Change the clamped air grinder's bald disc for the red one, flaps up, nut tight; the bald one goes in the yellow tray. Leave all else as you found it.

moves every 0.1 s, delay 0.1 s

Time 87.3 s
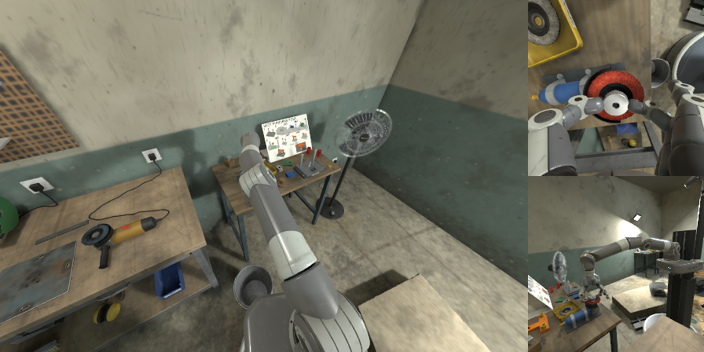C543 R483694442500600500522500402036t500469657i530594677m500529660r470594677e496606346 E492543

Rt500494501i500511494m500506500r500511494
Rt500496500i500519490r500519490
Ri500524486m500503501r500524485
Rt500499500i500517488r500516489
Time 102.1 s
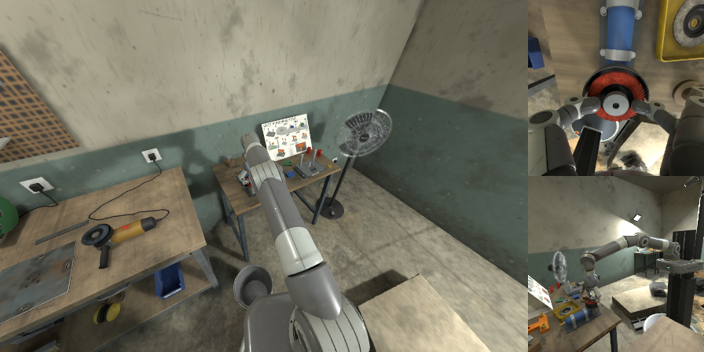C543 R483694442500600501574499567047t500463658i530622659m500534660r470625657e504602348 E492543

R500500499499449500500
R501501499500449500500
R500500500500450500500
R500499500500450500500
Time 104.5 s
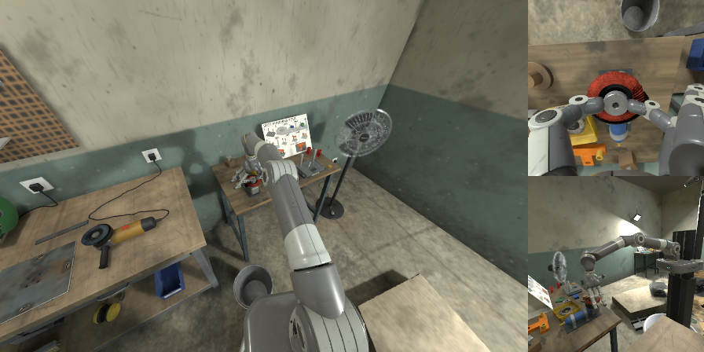C543 R483694442500600500402500478033t500470657i530615665m500526659r470619661e513602351 E492543

R500499500500549500500t500512495i500496503m500480491r500492506
R500499500500550500500t500511496i500497502m500482492r500492505
R500499499500551500500t500510496i500495503m500483493r500492505
R500499499500551500500t500509496i500497502m500484493r500492505
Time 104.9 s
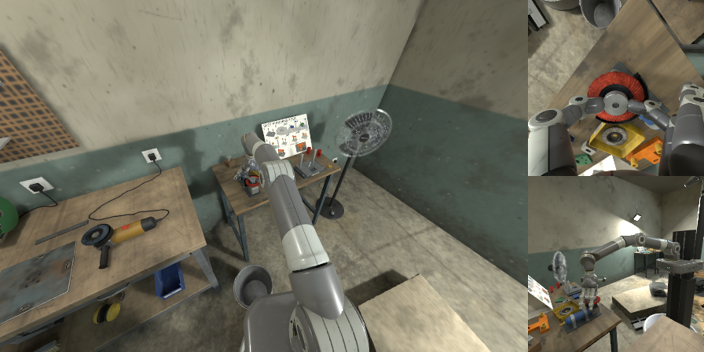C543 R483694442500600500415500553033t500470658i530610669m500527660r470610668e510602350 E492543

R500500500500551500500i500497502m500485494r500492505
R500500500500551500500t500508497i500496502m500486494r500492505
R500500499500550500500i500498501r500492504
R500500499500550500500i500498501m500487495
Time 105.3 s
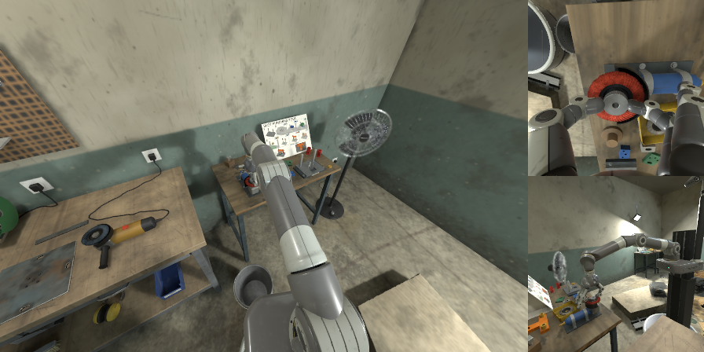C543 R483694442500600500478500597033t500470658i530605672m500527660r470601674e508602349 E492543

R500500500500551500500t500507497i500497501
R500500500500551500500r500497501
R500500500500551500500i500497502
R499500500500551500500i500495502
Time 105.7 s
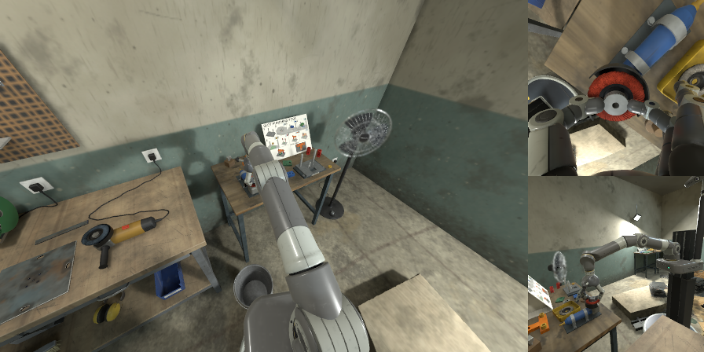C543 R484694442500600500553500585033t500470658i530601673m500527660r470595676e505603349 E492543

R499500500500551500500
R499500500501550500500i500498501
R500500500500550499500i500497501
R500500500500551500500
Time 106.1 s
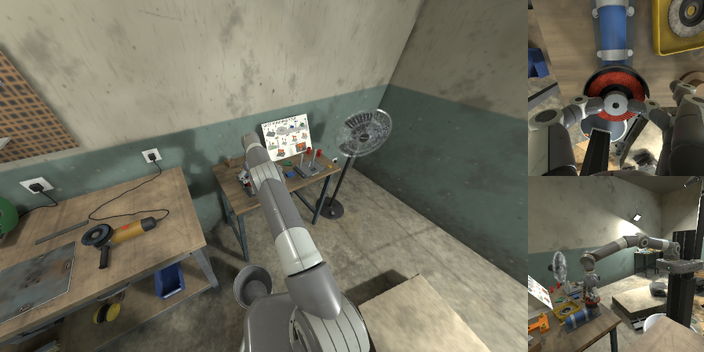C543 R483694442500600500597500522033t500470658i530598675m500527660r470594676e502604348 E492543

R499500500500551500500
R500499500500551500500
R500500500500551500500
R500500500500551499500t500506498m500489496
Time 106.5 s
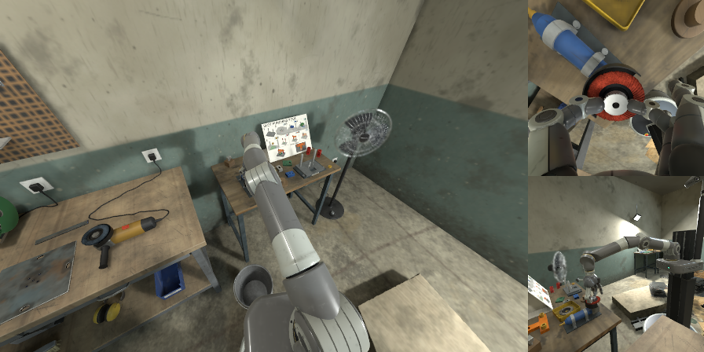C543 R483694442500600500584500446033t500470658i530594676m500527660r470594676e499604347 E492543

R500500500500551499500t500503499m500495498
R500500500500549500500t500499500m500501500
R500500500500533500500t500498500m500501500
Rt500497500m500503500
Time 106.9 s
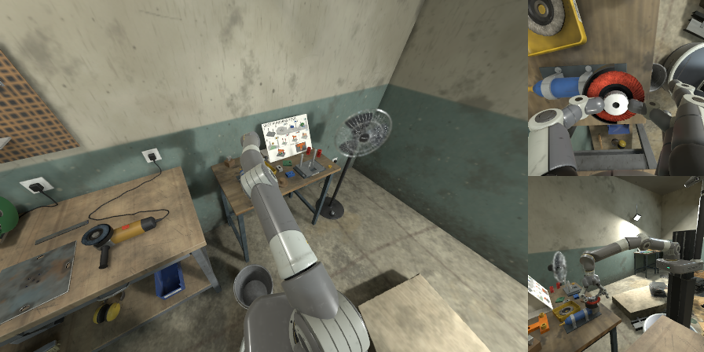C543 R483694442500600500526500403036t500469658i530594676m500528660r470594676e497606346 E492543

Rt500496500m500503500
R500500500500500500500t500494500i500513494m500506500r500513494
Rt500496500i500520489m500504500r500517491
Ri500523485r500517490
